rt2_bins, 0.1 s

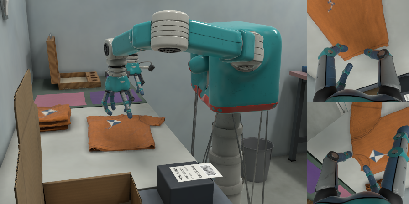R 392 -110 119, 0 3 -100, 92 40 1, 40, tips 0 -27 123, 96 0 109, 0 27 123, -95 0 110. L 450 178 128, 0 -4 -100, -92 -39 1, 43, tips 0 28 123, 40 0 123, 0 -28 123, -96 0 108. Base. Camera 443 1283 484, -10 -95 -28, -99 10 0

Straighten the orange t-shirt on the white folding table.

0 130 129 128 128 128 118 174 128 128 128 128 128 128 128 128 128 128 128 128 124 133 128 129 128 118 168 128 128 128 128 128 128 128 128 128 128 128 128 128 128 128
